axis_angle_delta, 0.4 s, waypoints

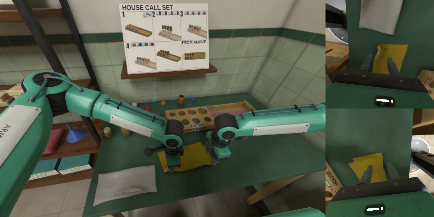R 398 -273 880, 0 0 -100, -100 -2 0, 45. L 394 -83 878, -1 1 -100, 100 3 -1, 45. Base. Head -8 40. Camera 139 -14 1416, 76 -10 -65, -14 -99 0

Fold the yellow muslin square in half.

right position: 0.0 0.0 -0.2; rotation: 0.29 -0.96 0.02 0.1
left position: 0.0 0.1 -0.1; rotation: -0.80 -0.54 0.25 0.1
base: 0.0 0.0 0.0
